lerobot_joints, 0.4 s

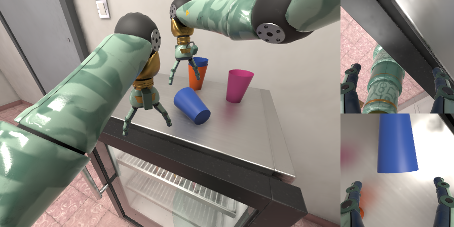R joints 65 22 -47 48 -128 106 100, 487 -212 101, -19 -2 -98, -9 100 0, 83, tips 0 -50 97, 0 49 97. L joints 30 -12 -38 86 9 -115 133, 352 -63 55, 0 0 -100, 0 -100 0, 83, tips 0 50 96, 0 -49 97. Torso joints 481. Camera 116 -31 249, 78 -28 -56, -34 -94 0
{"right_j1.pos": 65.4, "right_j2.pos": 21.9, "right_j3.pos": -46.7, "right_j4.pos": 48.1, "right_j5.pos": -128.1, "right_j6.pos": 105.8, "right_j7.pos": 99.8, "right_grip.pos": 100, "right_thumb_x.pos": 0.0, "right_thumb_y.pos": -49.5, "right_thumb_z.pos": 96.5, "right_index_x.pos": 0.0, "right_index_y.pos": 49.5, "right_index_z.pos": 96.7, "left_j1.pos": 30.2, "left_j2.pos": -11.8, "left_j3.pos": -38.1, "left_j4.pos": 86.3, "left_j5.pos": 9.3, "left_j6.pos": -115.1, "left_j7.pos": 132.8, "left_grip.pos": 100, "left_thumb_x.pos": 0.0, "left_thumb_y.pos": 49.6, "left_thumb_z.pos": 96.4, "left_index_x.pos": 0.0, "left_index_y.pos": -49.3, "left_index_z.pos": 96.7, "t1.pos": 481.4}

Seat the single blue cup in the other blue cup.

{"right_j1.pos": 62.6, "right_j2.pos": 21.8, "right_j3.pos": -47.3, "right_j4.pos": 47.4, "right_j5.pos": -128.5, "right_j6.pos": 102.3, "right_j7.pos": 99.6, "right_grip.pos": 100, "right_thumb_x.pos": 0.0, "right_thumb_y.pos": -50.0, "right_thumb_z.pos": 96.6, "right_index_x.pos": 0.0, "right_index_y.pos": 50.0, "right_index_z.pos": 96.1, "left_j1.pos": 30.2, "left_j2.pos": -11.8, "left_j3.pos": -38.1, "left_j4.pos": 86.2, "left_j5.pos": 9.3, "left_j6.pos": -115.1, "left_j7.pos": 132.8, "left_grip.pos": 100, "left_thumb_x.pos": 0.0, "left_thumb_y.pos": 49.6, "left_thumb_z.pos": 96.4, "left_index_x.pos": 0.0, "left_index_y.pos": -49.3, "left_index_z.pos": 96.7, "t1.pos": 481.4}
